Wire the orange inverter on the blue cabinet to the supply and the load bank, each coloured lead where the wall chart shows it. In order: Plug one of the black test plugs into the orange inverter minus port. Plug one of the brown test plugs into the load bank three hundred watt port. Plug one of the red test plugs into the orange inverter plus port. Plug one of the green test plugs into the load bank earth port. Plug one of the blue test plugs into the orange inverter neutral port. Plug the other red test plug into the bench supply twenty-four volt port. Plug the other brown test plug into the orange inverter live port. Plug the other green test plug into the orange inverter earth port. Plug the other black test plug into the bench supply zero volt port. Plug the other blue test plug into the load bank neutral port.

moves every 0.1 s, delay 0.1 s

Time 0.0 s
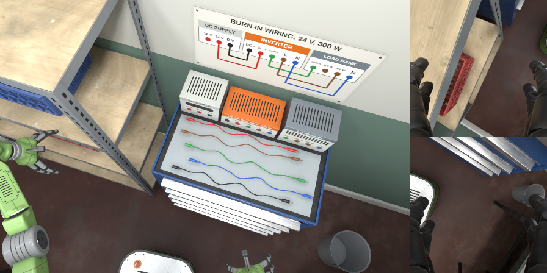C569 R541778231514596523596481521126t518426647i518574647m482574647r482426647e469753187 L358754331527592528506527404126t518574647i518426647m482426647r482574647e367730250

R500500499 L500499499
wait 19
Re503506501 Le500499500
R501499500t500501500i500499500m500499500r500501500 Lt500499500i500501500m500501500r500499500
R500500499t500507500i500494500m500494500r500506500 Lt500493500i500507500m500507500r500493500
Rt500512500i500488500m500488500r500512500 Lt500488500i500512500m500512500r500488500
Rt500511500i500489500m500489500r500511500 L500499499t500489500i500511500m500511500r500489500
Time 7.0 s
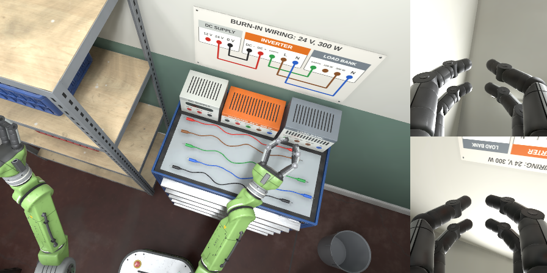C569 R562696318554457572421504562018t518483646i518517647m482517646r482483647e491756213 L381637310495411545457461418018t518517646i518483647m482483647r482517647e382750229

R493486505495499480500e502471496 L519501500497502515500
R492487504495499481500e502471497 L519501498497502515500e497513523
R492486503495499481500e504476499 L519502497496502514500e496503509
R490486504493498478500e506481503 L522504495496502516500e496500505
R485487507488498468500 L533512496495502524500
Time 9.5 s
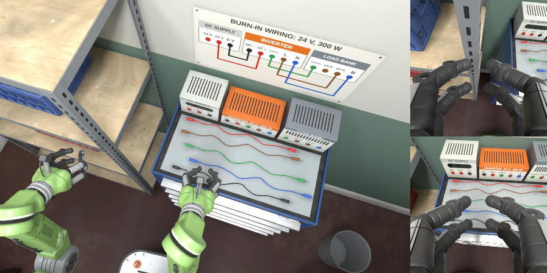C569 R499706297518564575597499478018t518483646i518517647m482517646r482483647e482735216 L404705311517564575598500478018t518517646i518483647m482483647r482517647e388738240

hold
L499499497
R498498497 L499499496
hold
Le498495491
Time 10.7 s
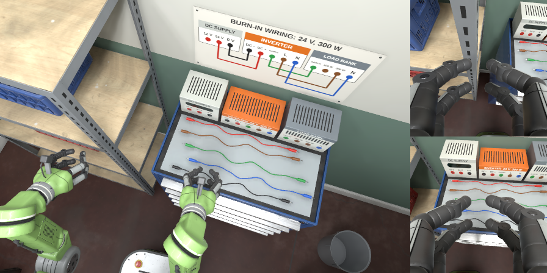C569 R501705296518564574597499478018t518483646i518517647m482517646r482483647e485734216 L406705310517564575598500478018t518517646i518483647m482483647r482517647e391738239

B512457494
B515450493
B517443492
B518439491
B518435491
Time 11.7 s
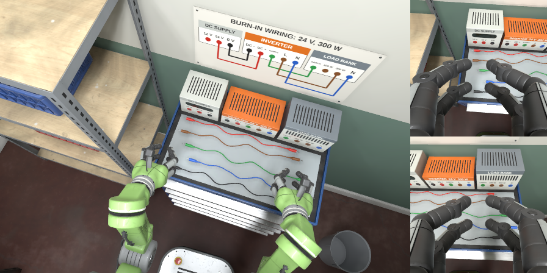C569 R567706294521565573596500472018t518483646i518517647m482517646r482483647e546734215 L473705313521564574596500472018t518517646i518483647m482483647r482517647e453738244

B516445492
B515451493
B512459494
B510467495
B507476497
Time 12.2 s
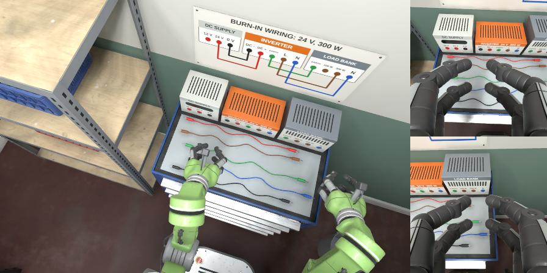C569 R599706291523565573595500470018t518483646i518517647m482517646r482483647e575734213 L506705313523564573595500470018t518517646i518483647m482483647r482517647e482738244

B504485498
hold
hold
hold
hold
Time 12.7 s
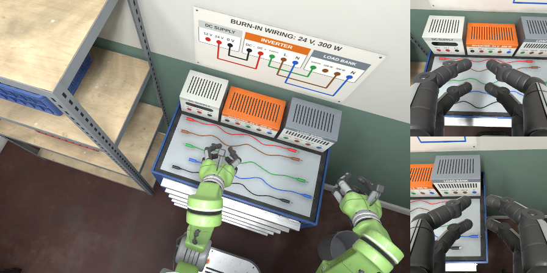C569 R607706290524565573595500469018t518483646i518517647m482517646r482483647e582734213 L514705313523564573595500469018t518517646i518483647m482483647r482517647e490738244

hold
hold
hold
hold
hold
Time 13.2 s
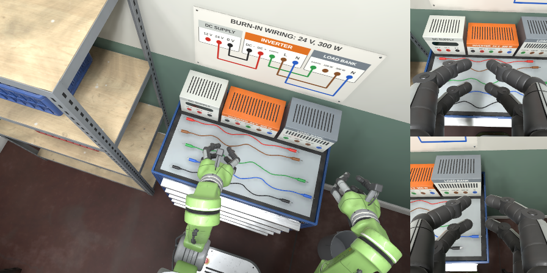C569 R607706291524565573595500469018t518483646i518517647m482517646r482483647e582734213 L513705313524564573595500469018t518517646i518483647m482483647r482517647e490738244

hold
L512515494501511498500
L526531490502522496500e490529485
L533539487502527496500
L533538487502527495500
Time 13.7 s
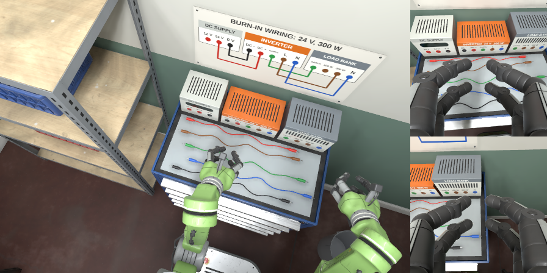C569 R606706291524565573595500469018t518483646i518517647m482517646r482483647e582735213 L519711311535563569590498456018t518517646i518483647m482483647r482517647e488744242

L533537487503528495500
L533538488503528495500
L533538488502528495500
L533537488502528495500
L532536488502528495500
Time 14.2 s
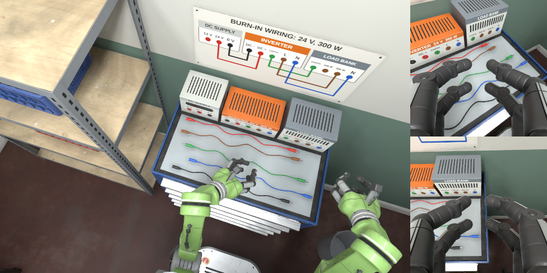C569 R606706291524565573595500469018t518483646i518517647m482517646r482483647e582735213 L537730305568556547559495420018t518517646i518483647m482483647r482517647e484759233

L532535489502528495500
L531534489502528495500
L530533489502528495500
L530532489502527495500
L530532490502527495500
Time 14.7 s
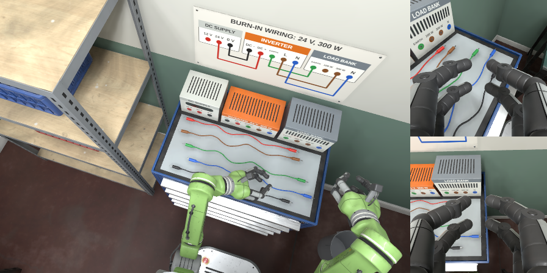C569 R606706291524565573595500469018t518483646i518517647m482517646r482483647e582735213 L553748299587549511515496401018t518517646i518483647m482483647r482517647e484764232

L529532490502525495500
L528532490502523496500
L525531491502517497500
L520528493501511498500
L511518495501505499500
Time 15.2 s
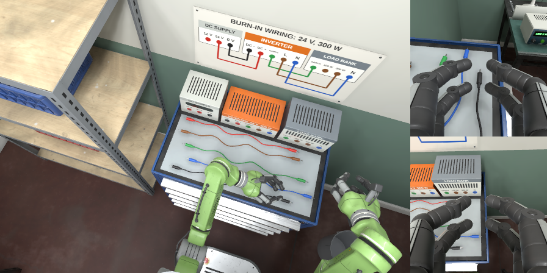C569 R606706291524565573595500469018t518483646i518517647m482517646r482483647e582735213 L568764293587543476473499404018t518517646i518483647m482483647r482517647e489764240

hold
hold
L499499499
hold
hold
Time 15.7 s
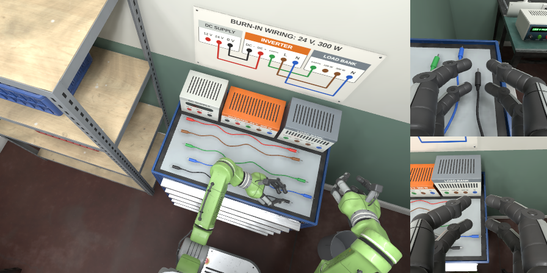C569 R606706290524564573595500469018t518483646i518517647m482517646r482483647e582735213 L571769292586542472469500405018t518517646i518483647m482483647r482517647e490765241

L500500500
L500500501
hold
hold
hold
L506504496
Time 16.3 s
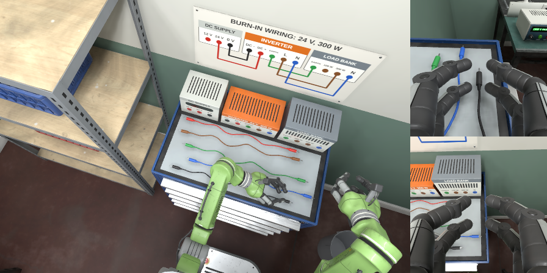C569 R606706291524565573595500469018t518483646i518517647m482517646r482483647e582735213 L571769292586542472469500405018t518517646i518483647m482483647r482517647e490765241

L512509494
L513512494
L511511495
L510511495
L509511495
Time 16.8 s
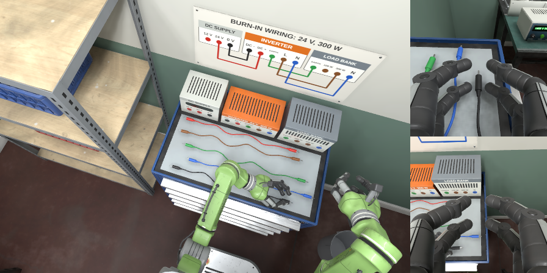C569 R606706291524565573595500469018t518483646i518517647m482517646r482483647e582735213 L576774290586542472469500405018t518517646i518483647m482483647r482517647e491765240

L505511496
L501511498
L500507499
hold
L500502499500500501500
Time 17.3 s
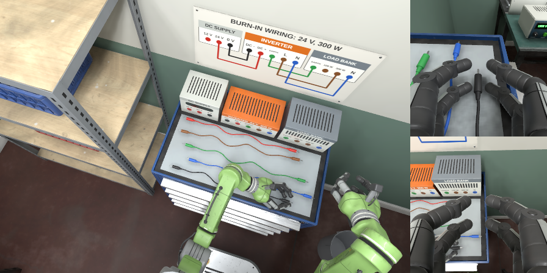C569 R606706291524564573595500469018t518483646i518517647m482517646r482483647e582735213 L579779289587542472469500405018t518517646i518483647m482483647r482517647e491766239

Lt500498500i500503500m500503500r500497500
Lt500496500i500505500m500505500r500495500
Lt500496500i500505500
Lt500496501i500505500m500506500r500494500
Lt500496501i500505500m500506500r500494500
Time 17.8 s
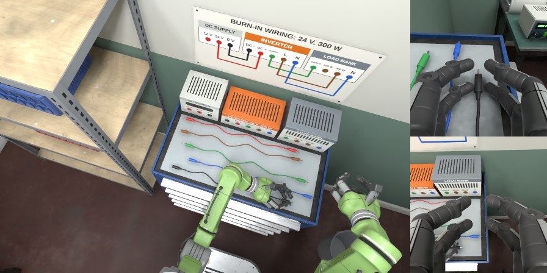C569 R606706291524565573595500469018t518483646i518517647m482517646r482483647e582735213 L579778289586542472469500405011t518514646i518487647m482486647r482516647e491766239

Lt500495500i500505500m500506500r500493499
Lt500494500i500505500m500501500r500498499
Lt500498499i500502499m500504498r500495498
Lt500497498i500505497m500508496r500490496
Lt500499498i500503498m500506497r500491497
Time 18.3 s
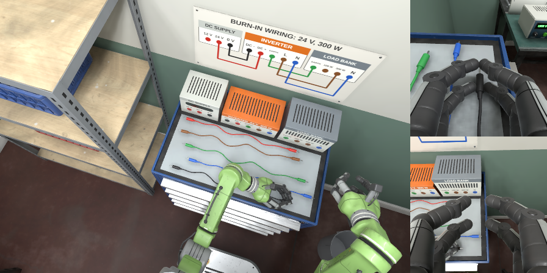C569 R606706291524565573595500469018t518483646i518517647m482517646r482483647e582735213 L579778289586542472469500405000t518507647i518493647m482490647r482515648e491766239

Lt500501500i500499500m500503499r500493499
L499501499t500502501i500497501m500501500r500495499
L499499499i500497501m500501500
L500492499m500501499r500494498
L500482499500500500500r500493498
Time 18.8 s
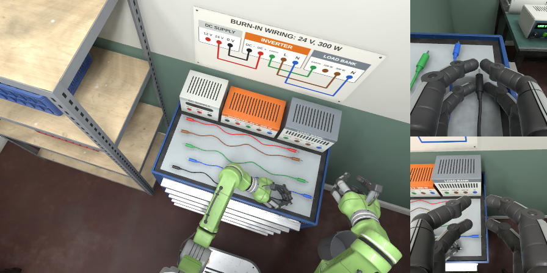C569 R606706291524565573595500469018t518483646i518517647m482517646r482483647e582735213 L579778289586542472469500405001t518509647i518492646m482489647r482514648e491766239

L500476499r500493498
L499477499m500504499r500493498
L499485499r500493498
L499494499m500506498
hold
